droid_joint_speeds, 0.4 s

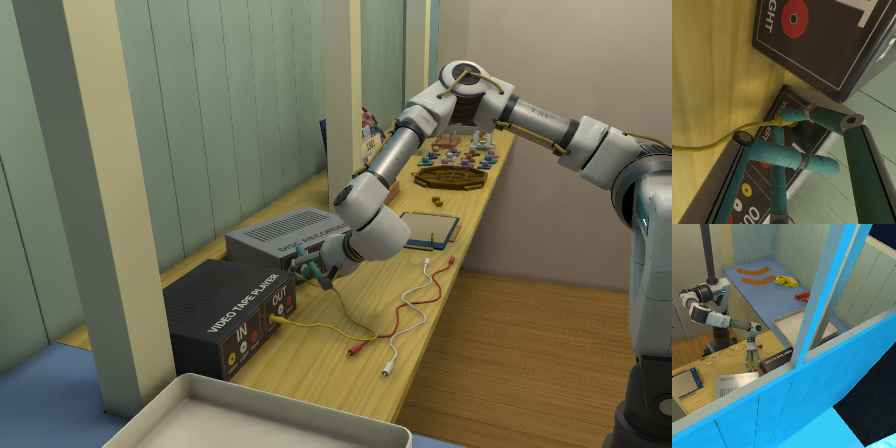R joints 120 7 -124 94 -120 80 -61, 699 -45 42, 75 -35 -56, 50 -24 83, 35, tips 0 52 156, 9 -4 198, -9 -3 198. Torso joints 301. Camera 237 888 553, 35 -87 -36, -93 -36 -3

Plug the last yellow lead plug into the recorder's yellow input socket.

[0.00, 0.02, -0.01, -0.02, 0.00, -0.02, -0.02, 0.82, 0.000, 0.000, 0.000, 0.000, 0.000, 0.000, 0.000, 0.000, 0.000, 0.000]
